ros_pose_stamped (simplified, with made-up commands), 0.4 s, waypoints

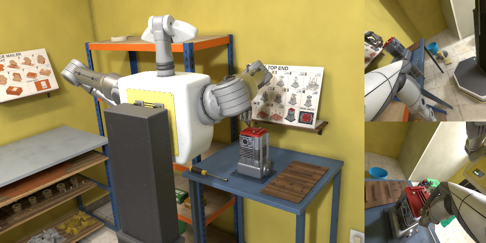R 614 -1 244, -5 -7 -100, -79 -61 8, 0, tips 18 43 122, 19 61 124, 7 49 68, -12 46 60. L 311 360 117, 0 0 -100, -30 95 0, 74, tips 9 10 133, 16 -112 134, 6 -47 81, -11 -43 72. Base. Camera -827 -788 817, 73 61 -31, 62 -78 -8
right_pose: {position: {x: 0.6142, y: -0.0011, z: 0.2444}, orientation: {x: 0.897, y: -0.441, z: -0.006, w: 0.044}}
right_gripper: {position: 0.0000}
right_thumb: {thumb_x: 0.0185, thumb_y: 0.0434, thumb_z: 0.1225}
right_index: {index_x: 0.0194, index_y: 0.0613, index_z: 0.1238}
right_middle: {middle_x: 0.0074, middle_y: 0.0487, middle_z: 0.0676}
right_ring: {ring_x: -0.0116, ring_y: 0.0463, ring_z: 0.0602}
left_pose: {position: {x: 0.3109, y: 0.3600, z: 0.1167}, orientation: {x: -0.152, y: 0.988, z: 0.002, w: 0.001}}
left_gripper: {position: 0.0736}
left_thumb: {thumb_x: 0.0087, thumb_y: 0.0102, thumb_z: 0.1330}
left_index: {index_x: 0.0164, index_y: -0.1125, index_z: 0.1342}
left_middle: {middle_x: 0.0062, middle_y: -0.0468, middle_z: 0.0807}
left_ring: {ring_x: -0.0107, ring_y: -0.0434, ring_z: 0.0719}
base: {forward: 0.0000, left: 0.0000, turn_left: 0.000}

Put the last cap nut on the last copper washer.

right_pose: {position: {x: 0.6190, y: -0.0008, z: 0.2433}, orientation: {x: 0.758, y: -0.650, z: -0.018, w: 0.040}}
right_thumb: {thumb_x: 0.0189, thumb_y: 0.0501, thumb_z: 0.1195}
right_index: {index_x: 0.0209, index_y: 0.0526, index_z: 0.1191}
right_middle: {middle_x: 0.0074, middle_y: 0.0479, middle_z: 0.0681}
right_ring: {ring_x: -0.0116, ring_y: 0.0463, ring_z: 0.0601}
left_pose: {position: {x: 0.3113, y: 0.3599, z: 0.1165}, orientation: {x: -0.152, y: 0.988, z: 0.002, w: 0.001}}
left_gripper: {position: 0.0739}
left_thumb: {thumb_x: 0.0088, thumb_y: 0.0104, thumb_z: 0.1333}
left_index: {index_x: 0.0166, index_y: -0.1126, index_z: 0.1342}
left_ring: {ring_x: -0.0107, ring_y: -0.0434, ring_z: 0.0718}
